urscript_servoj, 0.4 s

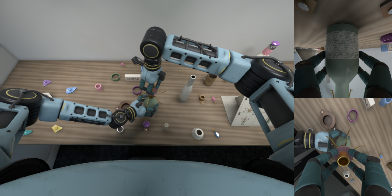R joints 73 20 -79 98 75 -97 111, 434 -19 227, 0 0 -100, 82 -58 0, 24, tips 18 -20 131, 19 20 131, -19 20 131, -19 -20 131. L joints 60 34 -118 102 -42 -35 22, 438 -21 74, 60 -66 -44, 74 67 0, 66, tips 19 39 131, 19 -43 131, -19 -37 131, -19 34 131. Torso joints 780. Base. Head 0 60. Camera 120 0 683, 50 0 -87, 0 -100 0
servoj([1.2818, 0.3500, -1.3767, 1.7053, 1.3092, -1.6937, 1.9292]) # right
rq_move(200) # right
set_thumb([0.018, -0.020, 0.131]) # right
set_index([0.019, 0.020, 0.131]) # right
set_middle([-0.019, 0.020, 0.131]) # right
set_ring([-0.019, -0.020, 0.131]) # right
servoj([1.0476, 0.5901, -2.0655, 1.7835, -0.7346, -0.6182, 0.3768]) # left
rq_move(104) # left
set_thumb([0.019, 0.039, 0.131]) # left
set_index([0.019, -0.043, 0.131]) # left
set_middle([-0.019, -0.037, 0.131]) # left
set_ring([-0.019, 0.034, 0.131]) # left
set_torso([0.780])
set_base([0.000, 0.000, 0.0000])
set_head([0.0010, 1.0504])

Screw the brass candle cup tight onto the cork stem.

servoj([1.3384, 0.3584, -1.4374, 1.7032, 1.3592, -1.6464, 0.9582]) # right
rq_move(201) # right
set_thumb([0.019, -0.020, 0.131]) # right
servoj([1.0389, 0.5921, -2.0630, 1.7759, -0.7504, -0.6148, 0.3891]) # left
rq_move(138) # left
set_thumb([0.019, 0.004, 0.122]) # left
set_index([0.020, 0.010, 0.111]) # left
set_middle([-0.018, 0.012, 0.109]) # left
set_ring([-0.018, -0.012, 0.110]) # left
set_base([0.000, 0.000, 0.0002])
set_head([0.0012, 1.0488])
